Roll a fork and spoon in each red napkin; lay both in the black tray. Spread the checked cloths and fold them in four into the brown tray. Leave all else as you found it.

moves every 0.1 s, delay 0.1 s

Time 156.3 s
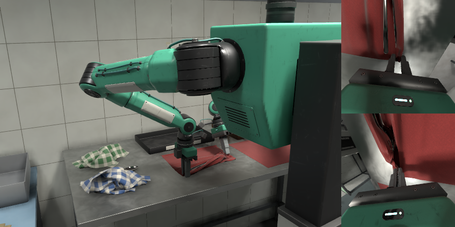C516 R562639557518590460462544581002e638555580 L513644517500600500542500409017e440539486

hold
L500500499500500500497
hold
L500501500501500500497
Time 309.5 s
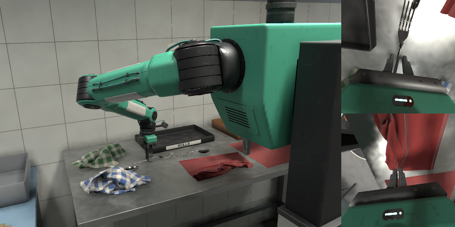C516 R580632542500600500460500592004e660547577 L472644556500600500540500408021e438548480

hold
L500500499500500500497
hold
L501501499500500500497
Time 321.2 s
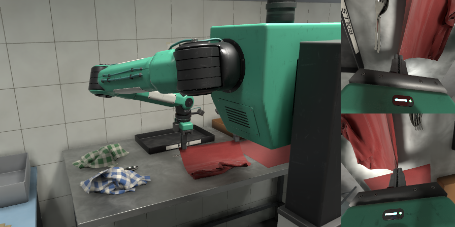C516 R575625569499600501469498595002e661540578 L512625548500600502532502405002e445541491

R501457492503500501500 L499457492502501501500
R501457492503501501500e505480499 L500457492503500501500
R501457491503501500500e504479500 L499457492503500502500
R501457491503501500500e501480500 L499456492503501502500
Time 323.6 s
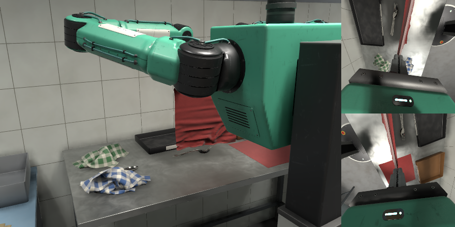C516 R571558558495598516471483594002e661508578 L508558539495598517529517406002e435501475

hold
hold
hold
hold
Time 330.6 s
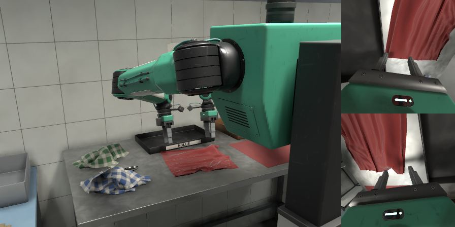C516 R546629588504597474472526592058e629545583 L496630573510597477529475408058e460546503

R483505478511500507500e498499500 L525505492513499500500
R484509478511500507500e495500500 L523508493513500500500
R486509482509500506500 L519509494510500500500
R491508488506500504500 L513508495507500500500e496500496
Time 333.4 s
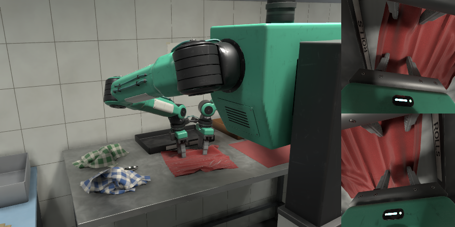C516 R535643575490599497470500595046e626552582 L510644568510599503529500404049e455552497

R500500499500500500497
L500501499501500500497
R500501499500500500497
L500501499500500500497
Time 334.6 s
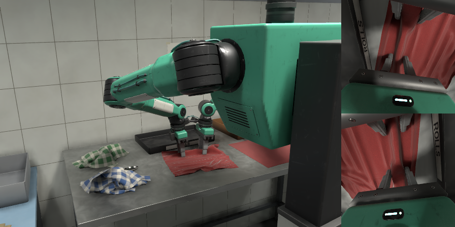C516 R536643575490599497470500595040e626552582 L510644568510599503529500404031e455552497

hold
L500501499500500500497
L500500499
L500500499500500500497
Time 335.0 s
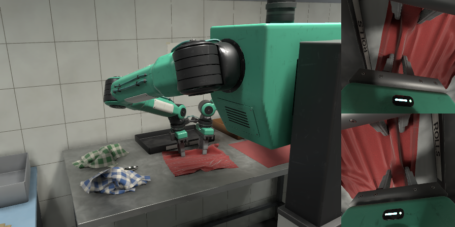C516 R536643575490599497470500595039e626552582 L510644568510599503529500404025e455552497

hold
L500501499500500500497
hold
L501500499500500500497
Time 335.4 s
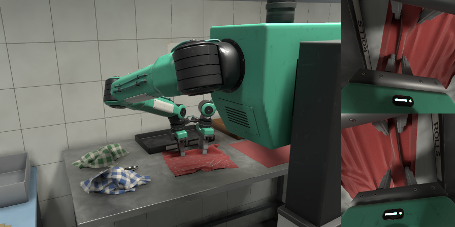C516 R536643575490599497470500595039e626552582 L510644568510599503529500404019e455552497

hold
L500500500501500500497
hold
L500501499500500500497
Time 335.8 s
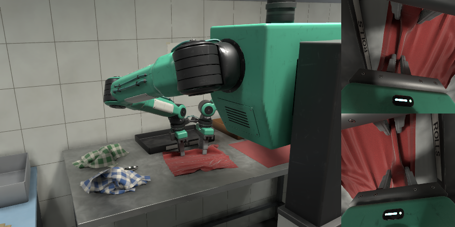C516 R536643575490599497470500596039e626552582 L510644568510599503529500404014e455552497

hold
R500501499
hold
hold
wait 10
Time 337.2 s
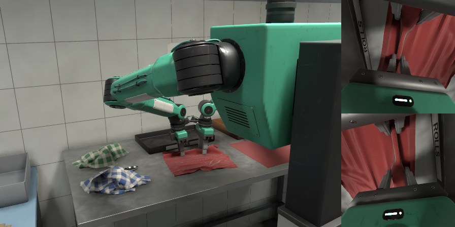C516 R535643575490599497470500596039e626552582 L510644568510599503529500404012e455552497

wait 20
R501501499500500500504 L500501499500500501528
hold
hold
hold
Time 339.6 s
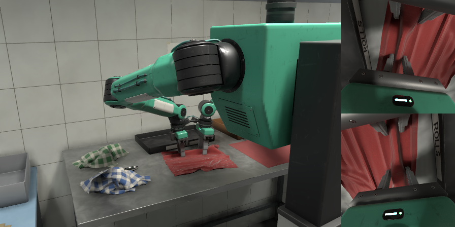C516 R536643575490599497470500596043e626552582 L510644568509600503529500404036e455552497

hold
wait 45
R500498499
R500494499 L501500498
R500492499e499493502 L501500497
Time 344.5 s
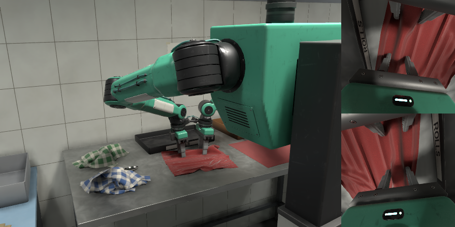C516 R535643575490599497470500595043e626552582 L510644568509600503529500404040e455552497

R501492497
R501494496
R502498495
R502502496
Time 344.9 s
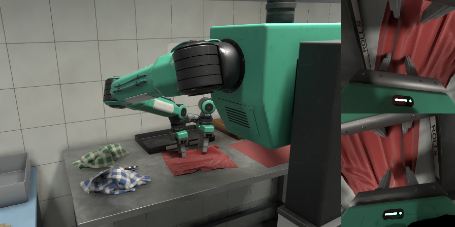C516 R536640574490599497470500595043e626549582 L510644568509600503529500404040e455552497

R501506497
R500507498
R500506499
R501505499
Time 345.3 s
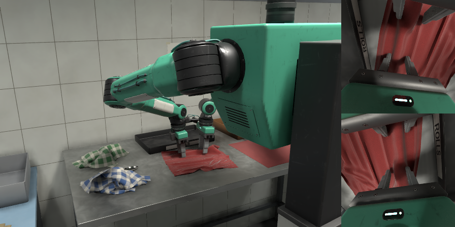C516 R536641573490599497470500596043e626550582 L510644568509600503529500404040e455552497

R500504499
R500503499
hold
hold
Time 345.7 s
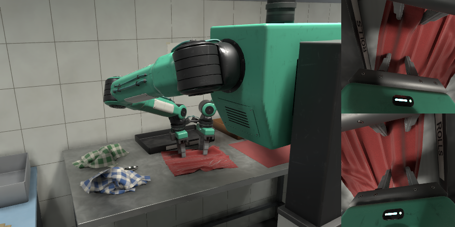C516 R536643573490599497470500595043e626551582 L510644568509600503529500404040e455552497

hold
R501500499507500502500
R501498499513500504500
R500497499515500505500
R500498499516500505500
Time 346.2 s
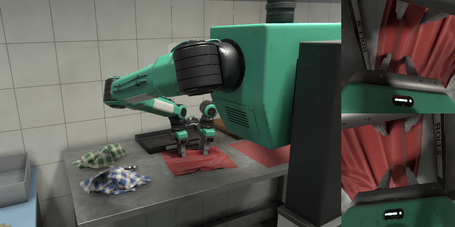C516 R536642573487599506470490595043e627551582 L510644568509600503529500404040e455552497

R501498499516500505500
R501498499514500505500e499502499
R500499499509500503500
hold
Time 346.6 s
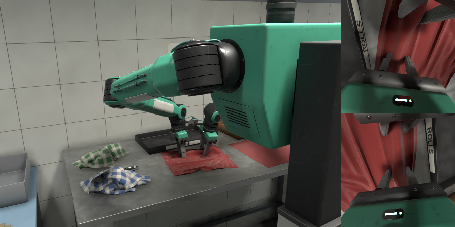C516 R536641573480594528472467590043e628552582 L510644568509600503529500404040e455552497

hold
hold
hold
R501501499500500500487
R501502499
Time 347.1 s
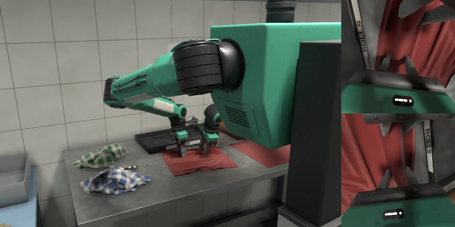C516 R536641573480593531472464589043e627552582 L510644568509600503529500404040e455552497

hold
hold
R500501499496500499500
R499502499491500497500
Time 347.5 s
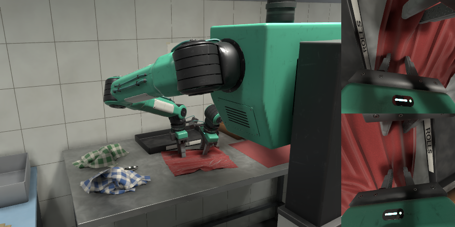C516 R536641573480593531472464589030e627552582 L510644568509600503529500404040e455552497

R499502500489501496500
R500502499489500497500
R500502499489500497500
R500503500489500496500
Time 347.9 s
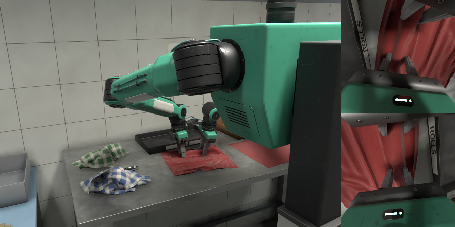C516 R536642573484597517471479593030e627551582 L510644568509600503529500404040e455552497

R500503499489500496500
R500503499491500497500
R501502499492500498500
R501502499493500498500e496500500
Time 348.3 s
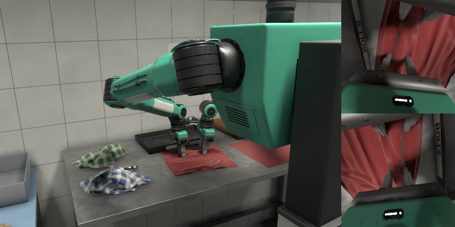C516 R536643573488599503471494595030e626551582 L510644568509600503529500404040e455552497

hold
hold
R500501498
hold
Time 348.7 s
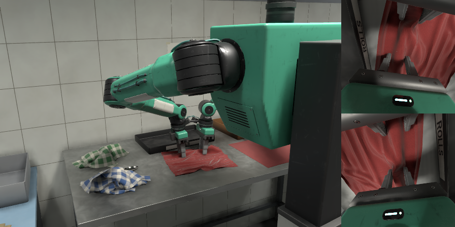C516 R536643574490599495471502596030e625550582 L510644568509600503529500404040e455552497

hold
R500501499500500500497
hold
L500501499500500500497
R500501499500499500497
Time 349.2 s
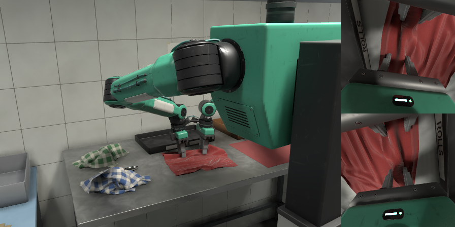C516 R536643573490599496471501596027e625550582 L510644568509600503529500404040e455552497

hold
R500501499500500500497
hold
R501501499500500500497
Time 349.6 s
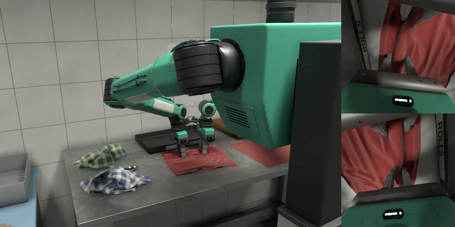C516 R536643573490599496470501596022e625550582 L510644568509600503529500404037e455552497

hold
R501502499500500500497 L500500500500500500503
hold
L501501499500500500497
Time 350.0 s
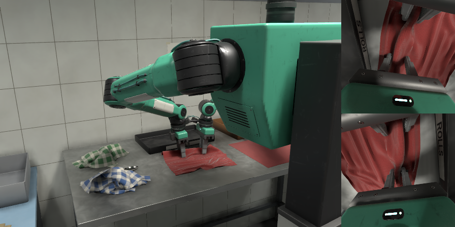C516 R536643573490599496470501596019e625550582 L510644568509600503529500404040e455552497

L501501499
hold
hold
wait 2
L500500499501500500503
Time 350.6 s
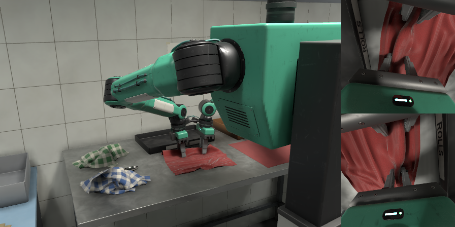C516 R536643573490599496470501596019e625550582 L510644568510600503529500404037e455552497

hold
hold
L500501500500500500497
hold
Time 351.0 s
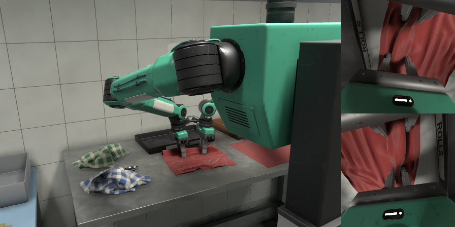C516 R536643573490599496470501596019e625550582 L510644568509599503529501404040e455552497

hold
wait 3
L500501499500500500497
hold
L500500499500500500497
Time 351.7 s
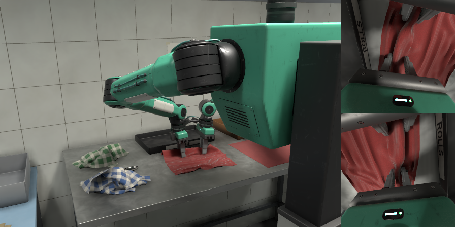C516 R536643573490599496470501596019e625550582 L510644568510599503529500404035e455552497

hold
L500501499500500500497
L500501499
L500501499500500500497
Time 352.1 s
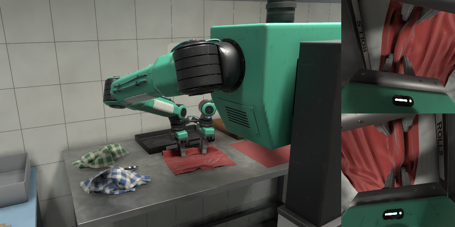C516 R536643573490599496470501596019e625550582 L510644568510599503529500404029e455552497

hold
L501500499500500500497
Le501497502
L500501499500500500497
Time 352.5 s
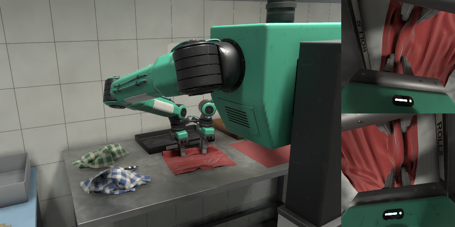C516 R536643573490599496470501595019e625550582 L510644568510599503529500404023e455552497

L500501500
L500501500500500500497
hold
L501500499500500500497
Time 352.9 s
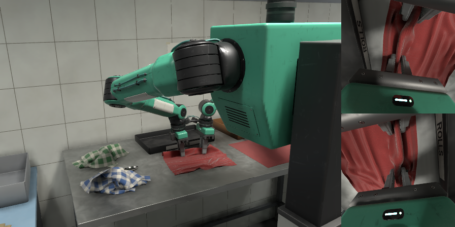C516 R536642573490599496470501595019e625550582 L510644568510599503529500404017e455551497

hold
L500500499500500500497
hold
L500501499500500500497
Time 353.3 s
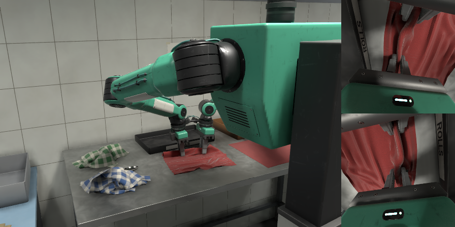C516 R536642573490599496470501595019e625550582 L510644568510599503529500404011e455551497

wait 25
R500502500 L500500499
R500500501
R500499501499500499497 L500499499
R500498501 L500499499
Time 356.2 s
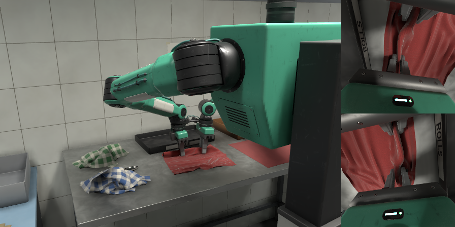C516 R536642573490599496470501595018e625550582 L510644568510599503529500404011e455551497

R500497500500501500497 L500498499
R501497500 L500498499
R501498499500500500497
hold
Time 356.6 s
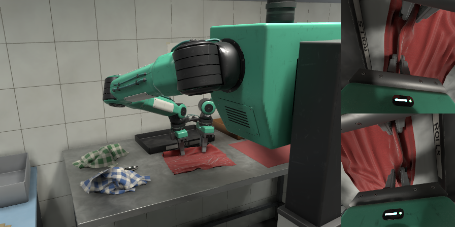C516 R536641574491599495471502596013e626549582 L510643568509599503530500404010e455551497

R500501499500500500497 L501500499500500500497
hold
R500502499501500500497
hold
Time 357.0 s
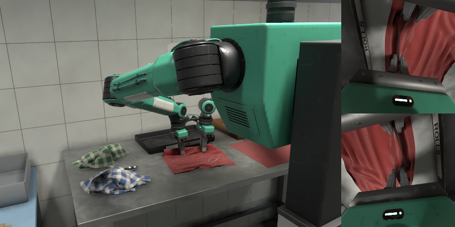C516 R536640574491599495471502596010e626549582 L510642568509599503530500405006e454551497

L500503499
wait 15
R500501499
hold
hold
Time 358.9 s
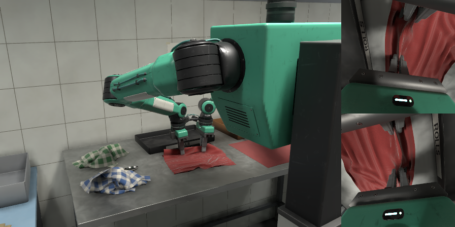C516 R536640574491599496471501596010e625549582 L510642568509600503530500405006e454551497

hold
hold
hold
hold
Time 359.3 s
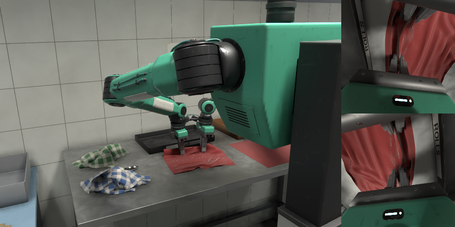C516 R536640574491599496471501596010e625549582 L510642568509599503530500405006e454551497

hold
hold
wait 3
R501497497495500499500 L502499496495500498497
R502493494490500497500 L502495493490500497500
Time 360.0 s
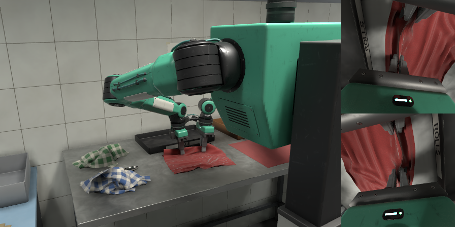C516 R536640573491599495471502596010e625549582 L510642568510599503530500405006e454550497

R502490493488500497500 L502492492489501496500
R502490493489500497497 L502491492489501496500
R502490493489500496500 L503490493489501497500
R502491493489499496500 L503491493489501497500
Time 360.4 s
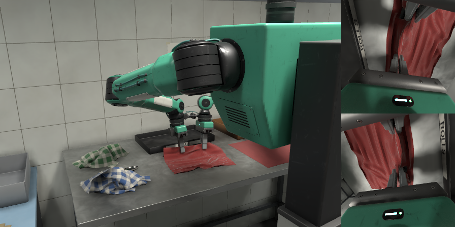C516 R537636571495598479472519594007e626549582 L511638565515598486529482406004e456551498

R502491493489499497500 L503492494489500496506
R501492494489500497500e495500500 L503492494489500496500
R501492494488500496500 L502492494490501497500
R501492494488500496500 L502493494490501497500e510499508
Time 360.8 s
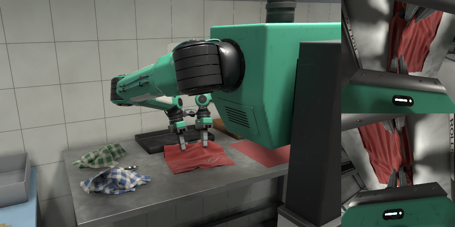C516 R537633569500594465473534590007e624550582 L512635563520594471528467410004e460551501

R501493494489500497500 L502494495489500496500
R501494495489500497500 L502494495489500496500
R502495495488499496500 L501495495489500497500
R501496495488499496500 L501496496489500497500
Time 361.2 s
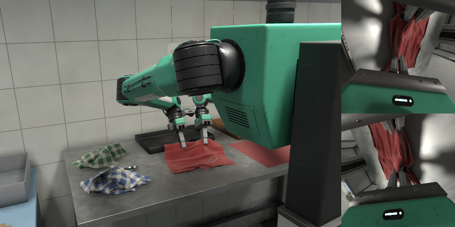C516 R538629567505585448475552582007e622551582 L512632561525586455526449418004e464552504

R501496496489500497500 L501497497490500496500
R501497497489500497500 L501498497490500496500
R501498497488500496500 L501498498489500497500
R500499497489500497500 L500499498490500497500
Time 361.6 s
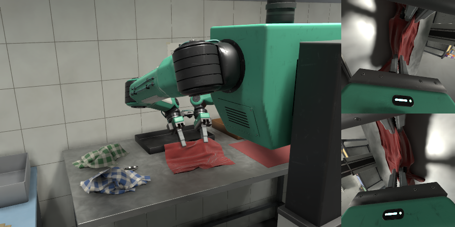C516 R538628566509575434478566572007e619555581 L513630560529576441523435427004e471555507

R500500498493500498500 L500500499494500498500
hold
hold
hold
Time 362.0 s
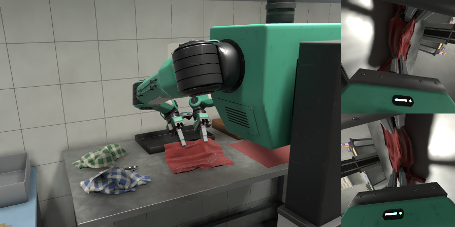C516 R538628565510569429480572567007e616557579 L513630559531570435521429433004e478557510

hold
hold
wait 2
L501500499500500500532
hold
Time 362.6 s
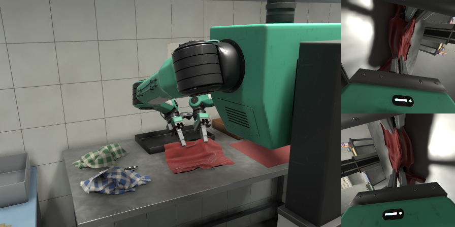C516 R538628565510569429480572567007e616557579 L513630559531570436521429433004e478557510

hold
L500501499
hold
L501502497
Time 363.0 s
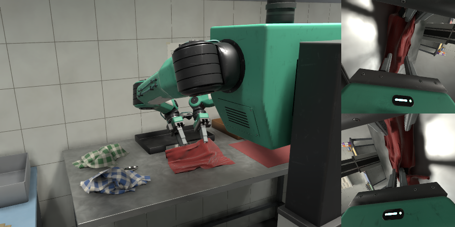C516 R538628565511569429480572567008e616557579 L513630560531570436521429433036e478557510

L502504495
L503507493
L503508492
L503507492
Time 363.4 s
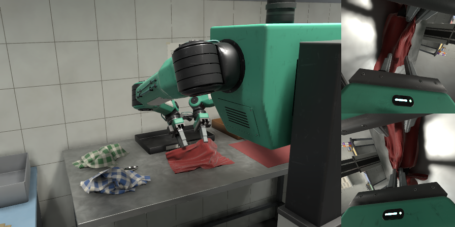C516 R538628565511569428480572566006e616557579 L514631558531570436521429433036e477558509

L503506493
L502504495
hold
L500501499
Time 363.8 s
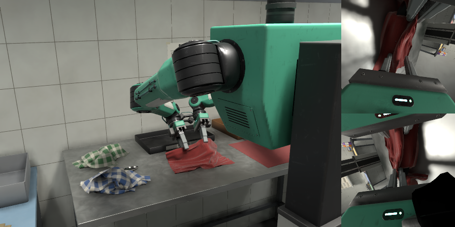C516 R538628565511569428480572566006e616557579 L515634556531570435521429433036e476560508

hold
L500500499501500500495
L500500499
L500500499500500500495
hold
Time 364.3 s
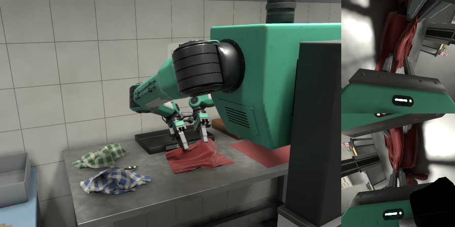C516 R538628565511569428480572566006e615557579 L514634556531571436521429432031e475560507

L501501499500500500495
hold
L500500499500500500495
hold
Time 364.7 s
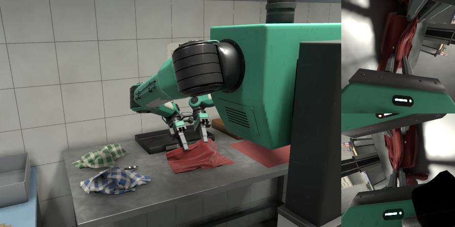C516 R538628565511569428480572566006e615557579 L515634556531570436521429433021e475560508

L500500499500500500495
hold
L500501499500500500497
Le502496502
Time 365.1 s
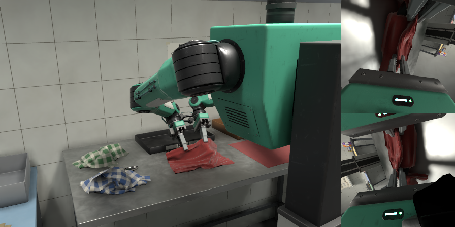C516 R538628565511569428480572566006e616557579 L514634556531570436521429433011e475560508

L501500499500500500497
hold
L500501498
L500501498
